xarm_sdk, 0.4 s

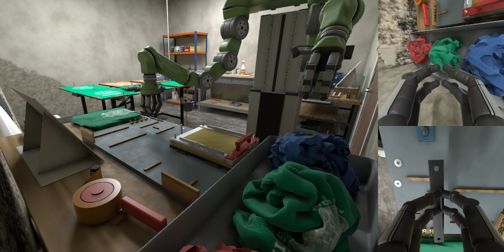R 540 -362 118, 1 -1 -100, 100 6 1, 0, tips 18 -6 145, 18 7 146, -18 7 146, -18 -6 145. L 533 273 281, 64 0 -77, -77 0 -64, 3, tips 18 10 147, 18 -9 147, -18 -9 147, -18 9 147. Base. Camera 1073 334 356, -71 -62 -33, -65 76 -1
right.set_servo_cartesian([539.9, -361.9, 117.6, 179.5, 0.3, 93.4])
right.set_gripper_position(0)
right.move_thumb(18.4, -6.0, 145.3)
right.move_index(18.4, 7.5, 145.8)
right.move_middle(-18.4, 7.2, 145.6)
right.move_ring(-18.4, -6.3, 145.3)
left.set_servo_cartesian([533.2, 273.1, 280.9, -140.0, -0.1, -89.9])
left.set_gripper_position(22)
left.move_thumb(18.4, 9.9, 146.8)
left.move_index(18.4, -9.4, 146.5)
left.move_middle(-18.4, -9.5, 146.5)
left.move_ring(-18.4, 9.2, 146.9)
base.move(0.0, 0.0, 0.0)

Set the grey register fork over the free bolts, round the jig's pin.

right.set_servo_cartesian([521.0, -317.7, 123.0, 179.9, 0.4, 114.0])
right.set_gripper_position(1)
right.move_thumb(18.4, 16.6, 131.6)
right.move_index(18.4, -25.9, 124.1)
right.move_middle(-18.4, -25.9, 124.0)
right.move_ring(-18.4, 25.7, 123.7)
left.set_servo_cartesian([533.0, 273.5, 280.9, -140.0, -0.1, -89.9])
left.move_thumb(18.4, 10.0, 146.1)
left.move_index(18.4, -9.5, 146.2)
left.move_middle(-18.4, -9.4, 146.5)
left.move_ring(-18.4, 10.0, 146.6)
